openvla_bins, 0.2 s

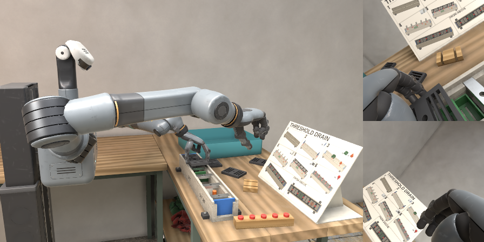R 207 53 865, 38 78 49, 68 -60 42, 31, tips 17 23 124, 26 71 124, 6 70 124, -13 40 66. L 70 177 1374, 5 100 8, -98 6 -21, 73, tips 17 -4 124, 28 -93 125, 6 -93 124, -14 -43 57. Base. Camera 565, 0 -98 -21

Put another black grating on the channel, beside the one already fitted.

128 128 128 128 128 128 83 128 128 128 128 128 128 128 128 128 128 128 128 128 131 128 128 128 128 154 128 128 128 128 128 128 128 128 128 128 128 128 128 128 128
